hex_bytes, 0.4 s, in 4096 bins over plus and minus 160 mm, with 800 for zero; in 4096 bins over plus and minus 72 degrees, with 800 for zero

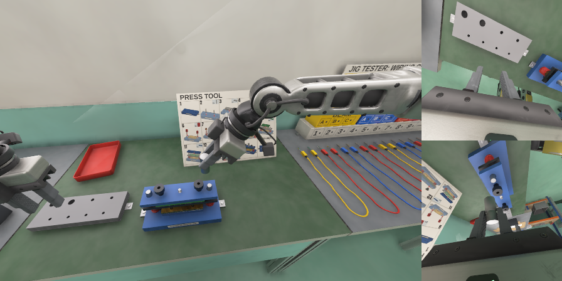R -15 274 261, -57 82 4, -6 0 -100, 24. L -381 320 168, 0 100 0, 96 0 29, 39. Base. Camera 477, 0 62 78, 100 0 0

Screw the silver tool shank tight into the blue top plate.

73E919A2C77980873DFFF800800800800800800A45800800800
